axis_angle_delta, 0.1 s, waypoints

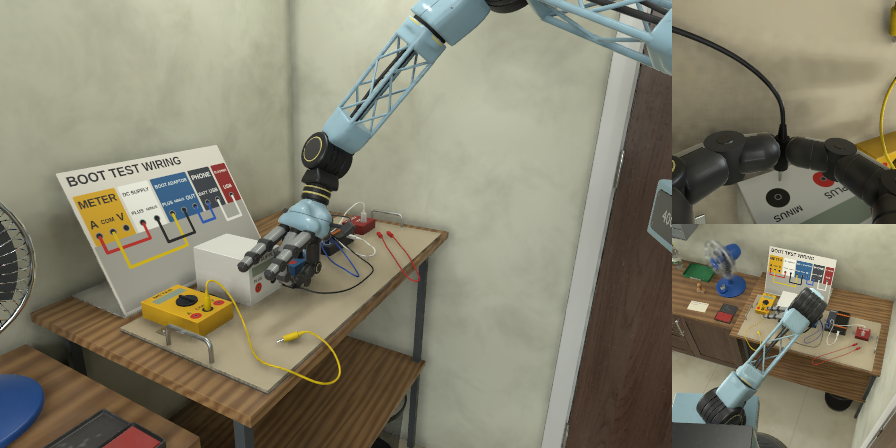R 751 -190 39, 14 47 -87, 23 84 49, 3, tips 0 -15 159, 30 126 156, 0 11 160, -30 126 155. Base. Camera 449 605 452, 24 -92 -32, -97 -26 0

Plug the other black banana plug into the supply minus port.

position: 0.4 -0.3 0.3; rotation: -0.64 0.67 0.37 0.3; gripper: 0.0; thumb: 0.0 1.3 -0.9; index: 0.0 -0.1 0.1; middle: 0.0 -2.3 -1.6; ring: 0.0 0.0 0.0
base: 0.0 0.0 0.0
